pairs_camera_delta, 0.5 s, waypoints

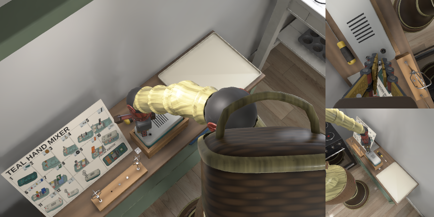R -74 87 1363, -1 41 91, 28 88 -39, 8. Base. Camera 1439, -1 -41 -91

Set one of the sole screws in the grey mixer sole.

position x=+0 y=+2 z=+3 rotation rx=+0.0 ry=-0.1 rz=-0.1 grip=-2 | base forward=+1 left=+0 turn_left=+0.0
